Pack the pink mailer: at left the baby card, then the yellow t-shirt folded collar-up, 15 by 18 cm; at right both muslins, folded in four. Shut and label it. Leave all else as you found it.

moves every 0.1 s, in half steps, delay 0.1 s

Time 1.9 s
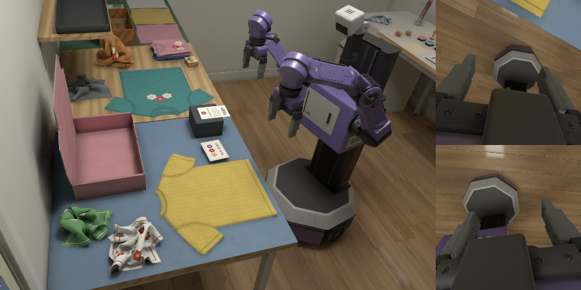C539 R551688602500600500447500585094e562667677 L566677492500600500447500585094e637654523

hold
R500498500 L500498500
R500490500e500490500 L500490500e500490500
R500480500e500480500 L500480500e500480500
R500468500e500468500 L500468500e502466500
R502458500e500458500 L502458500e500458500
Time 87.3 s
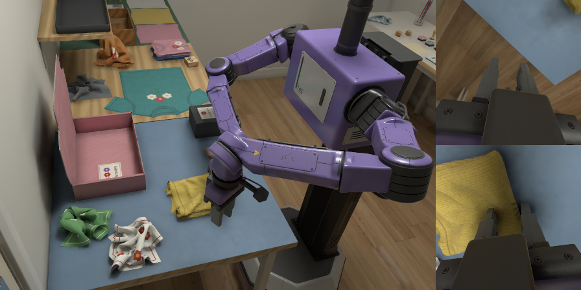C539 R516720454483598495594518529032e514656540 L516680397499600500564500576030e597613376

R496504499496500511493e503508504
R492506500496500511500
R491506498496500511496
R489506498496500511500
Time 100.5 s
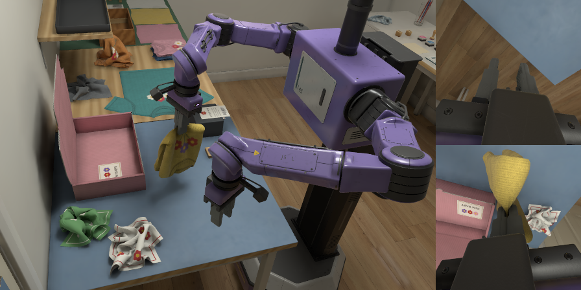C539 R485661461491600497564504423004e509617544 L516680397499600500564500576030e597612376

R491488518496542499500
R489490517496542499500
R491490516496540499500
R491492514496538499500
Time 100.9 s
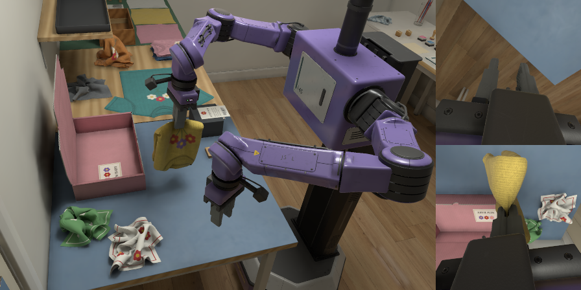C539 R483659464490599497541501409004e509614547 L516680397499600500564500577030e597613376

R491494514498534498500
R494496509498524498500
hold
hold
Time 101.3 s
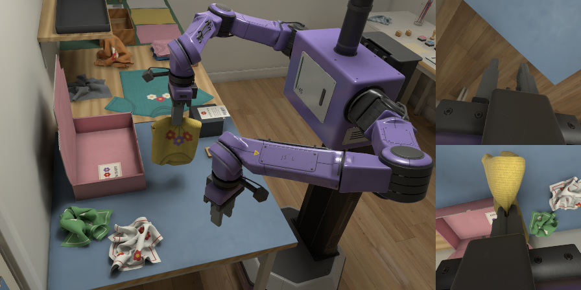C539 R482658466491600497524499403004e510612548 L516680397499600500564500577030e597613376

hold
hold
hold
hold
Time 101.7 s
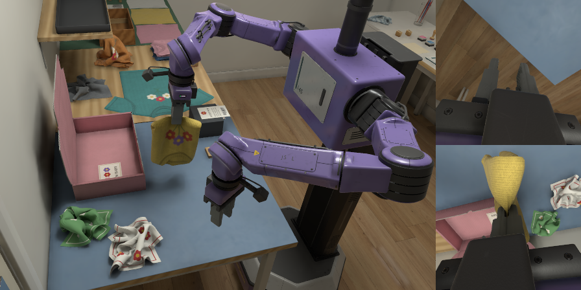C539 R482658466491600497523499403004e510612548 L516680397499600500564500577030e597613376

hold
R495498505498514500500e499502504
R490496510496528501500
R485494515494538501500
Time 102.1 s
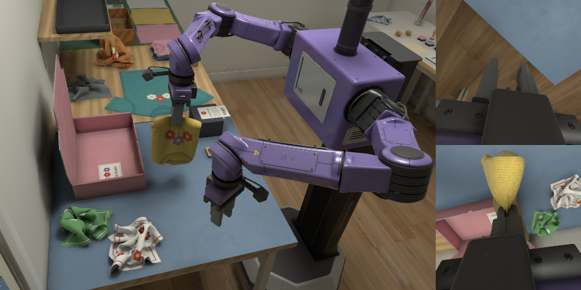C539 R481658466490599497519498402004e510612549 L516680397499600500564500576030e597613376

R483494516492540502500
R483492516490542502500
R483494516490544502500e499494523
R480494514490544502500
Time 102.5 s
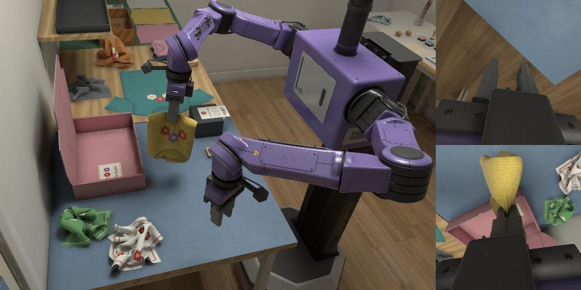C539 R478657469488599494494494400004e510610553 L516680397499600500564500576030e597613376

R478494515488544502500
R477494515489544504500
R477494515487546505500
R477494515487546505500
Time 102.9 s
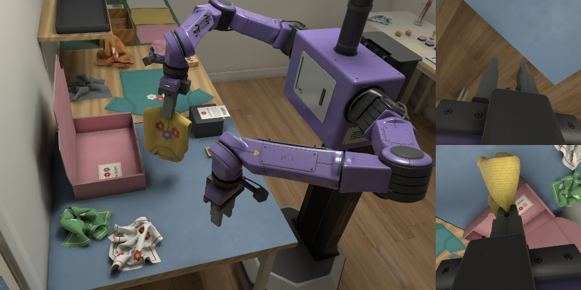C539 R474656472484598491468486406004e510608556 L516680397499600500564500576030e597612376

R477494515487544505500e500496520
R477494515489542504500
R477496515489542504500
R477496515487542505500
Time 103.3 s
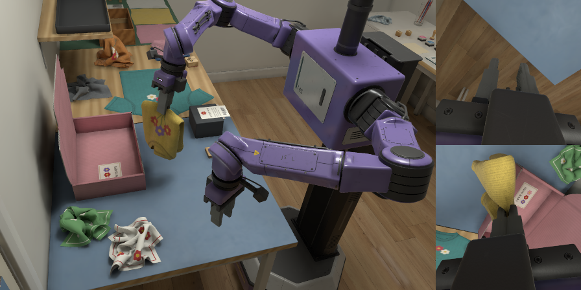C539 R470655474479597489444478420004e510607560 L516680397499600500564500576030e597612376

R476496513487542505500
R478494513487540505500
R478494513489538504500
R478496513489534506500e502496510
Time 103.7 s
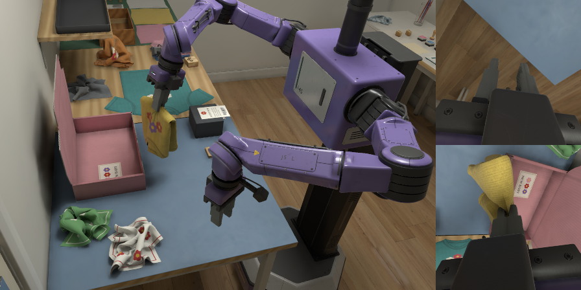C539 R466655477473595487427471439004e511605563 L516680397499600500564500577030e597612376

R480496512491532506500e502498508
R482498512491530504500
R484496509491528504500
R486496509493526504500
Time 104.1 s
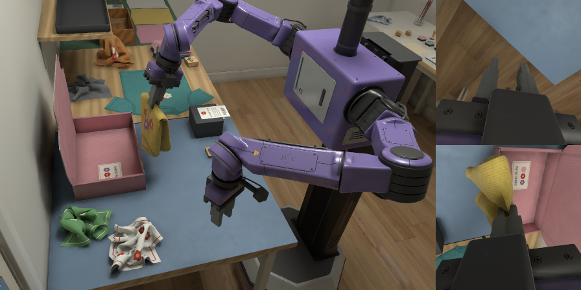C539 R462654479467594487417465456004e511605564 L516680397499600500564500577030e597613376

R487496507493522504500
R489498506495518503500
R491498506496514503500
R493498504496510503500
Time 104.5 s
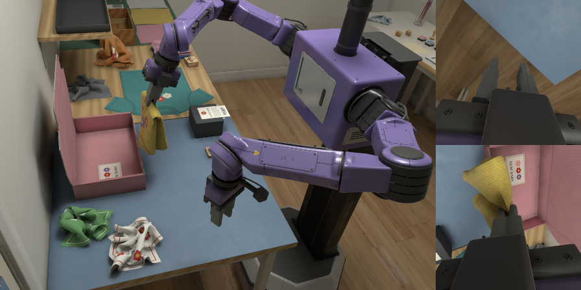C539 R460654480464592488413462469004e512603564 L516680397499600500564500577030e597613376

R496498503498508500500
hold
hold
R500500500
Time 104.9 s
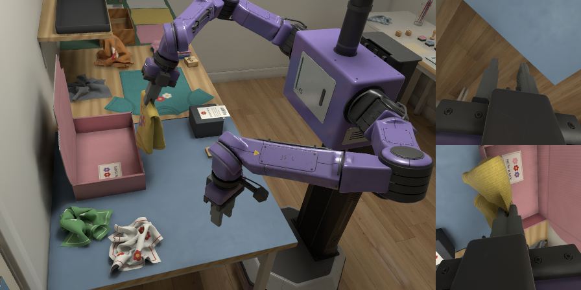C539 R459653481463592489412461473004e512603564 L516680397499600500564500576030e597613376

hold
hold
hold
hold
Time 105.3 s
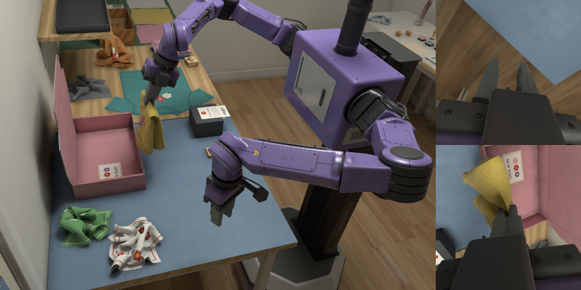C539 R459653481463592489412461473004e512603564 L516680397499600500564500576030e597613376

hold
B503500500
B513500500
B529500500
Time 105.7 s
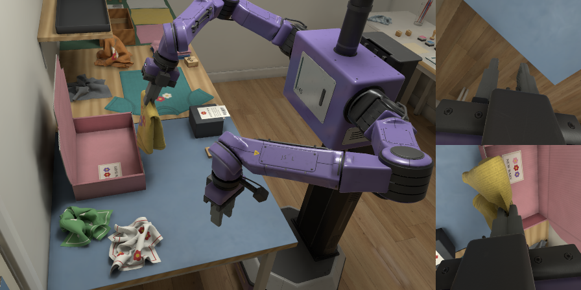C539 R459653480463592489412461473004e510603564 L516680397499600500564501577030e595613375

B544500500
L489508496502500498500 B552500499
B552500499
L500500500 B544500499
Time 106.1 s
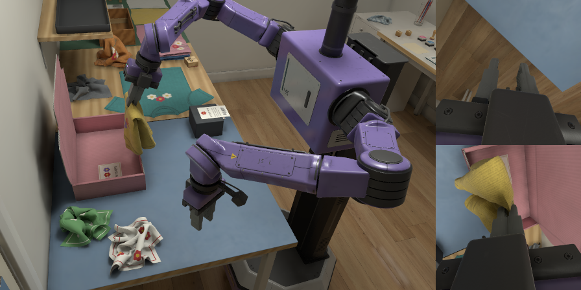C539 R440654474463592489412461473004e491603557 L498680391500600500564500577030e576613369

B531500500
R511492504498500502500
hold
hold
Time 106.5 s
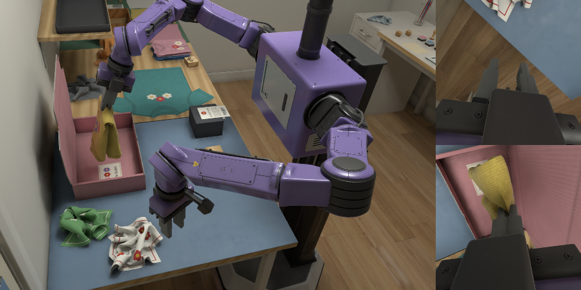C539 R430654471463592489412462473004e484603555 L487681388500600501565499576030e568613366

hold
hold
hold
hold
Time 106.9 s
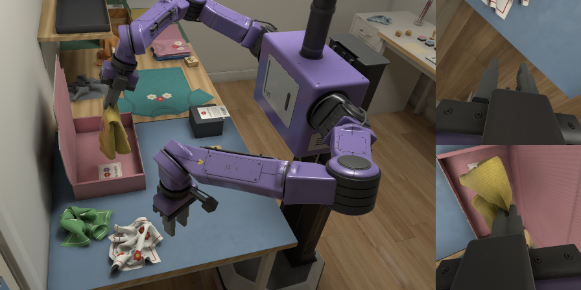C539 R431654471463592488412461473004e484603555 L488680388500600501564500576030e569613366

hold
hold
hold
hold
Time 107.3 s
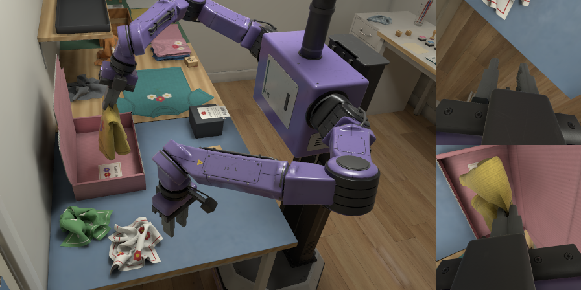C539 R431653471463592488412461473004e484603555 L488680388500600501564500576030e569613366

hold
hold
hold
hold
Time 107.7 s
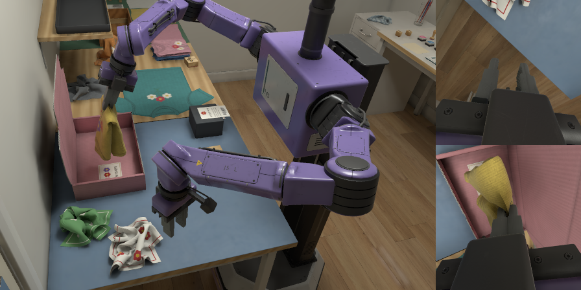C539 R431653471463592488412461473004e484603555 L488680388500600501564500576030e569613366

hold
hold
hold
hold
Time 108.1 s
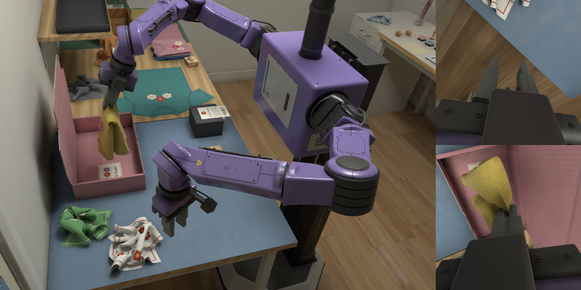C539 R431653471463592488412461473004e484603555 L488680388500600501564500576030e569613366

hold
hold
hold
hold
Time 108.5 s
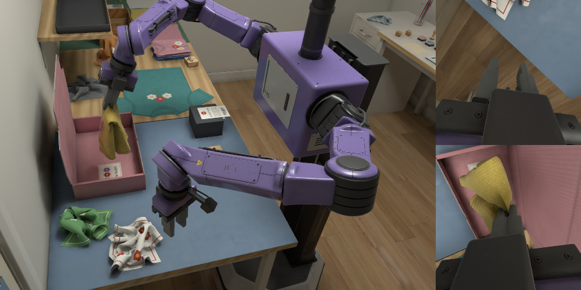C539 R431653471463592488412461473004e484603555 L488680388500600501564500576030e569613366

hold
hold
hold
hold
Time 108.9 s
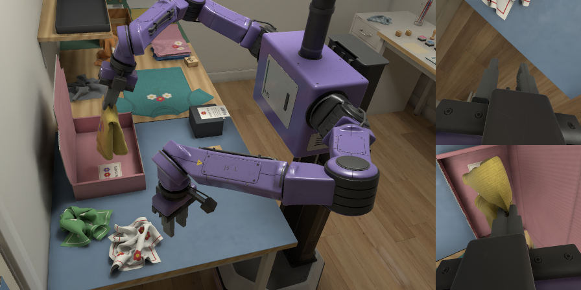C539 R431653471463592488412461473004e484603555 L488680388500600501564500576030e569613366

hold
hold
hold
hold
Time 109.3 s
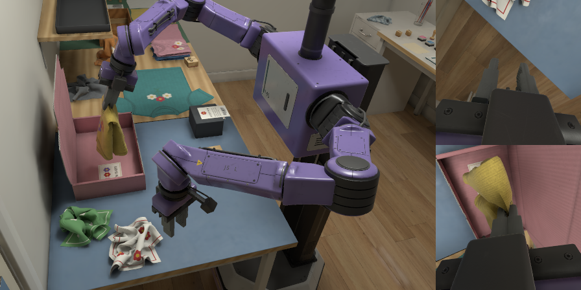C539 R431653471463592488412461473004e484603555 L488680388500600501564500576030e569613366

hold
hold
hold
hold
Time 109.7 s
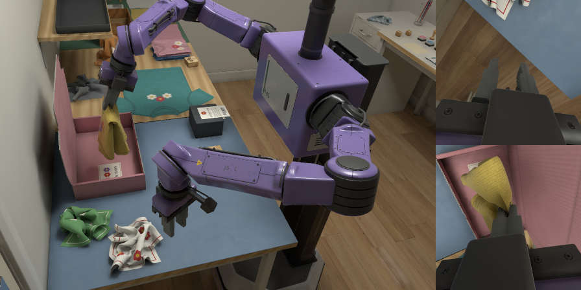C539 R431653471463592488412461473004e484603555 L488680388500600501564500576030e569613366

hold
hold
hold
hold
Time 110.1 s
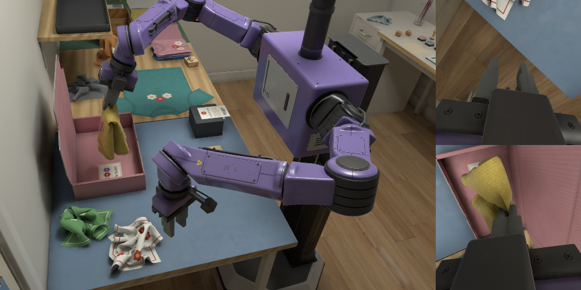C539 R431653471463592488412461473004e484603555 L488680388500600501564500576030e569613366

hold
hold
hold
hold
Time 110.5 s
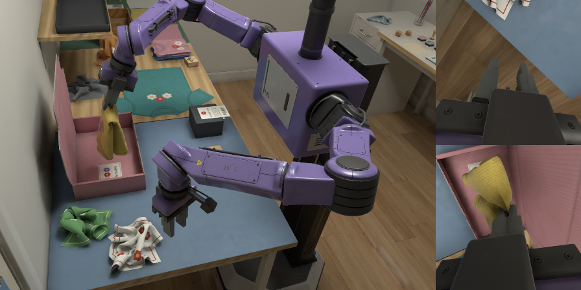C539 R431653471463592488412461473004e484603555 L488680388500600501564500576030e569613366

hold
hold
hold
hold
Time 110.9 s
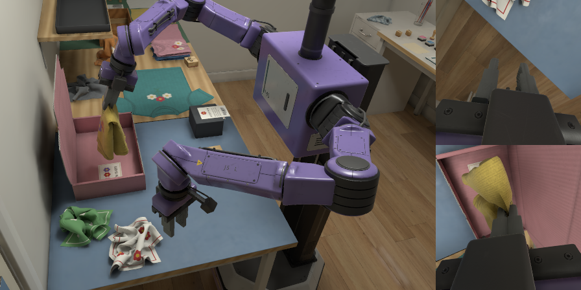C539 R431653471463592488412461473004e484603555 L488680388500600501564500576030e569613366

hold
hold
hold
hold
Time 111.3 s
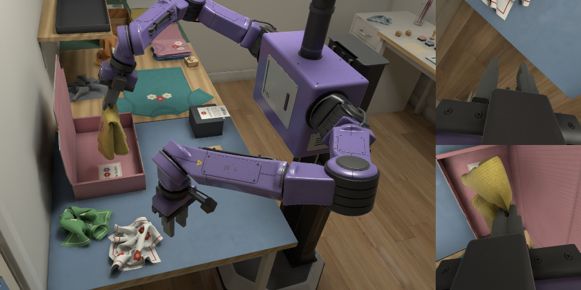C539 R431653471463592488412461473004e484603555 L488680388500600501564500576030e569613366

hold
hold
hold
hold
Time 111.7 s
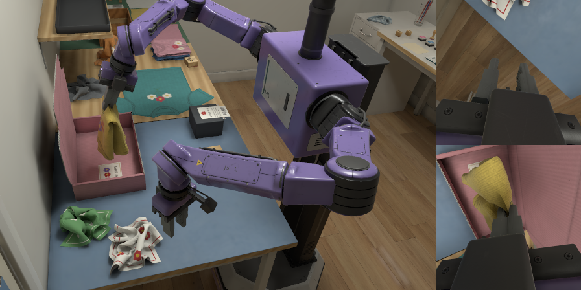C539 R431653471463592488412461473004e484603555 L488680388500600501564500576030e569613366

hold
hold
hold
hold
hold
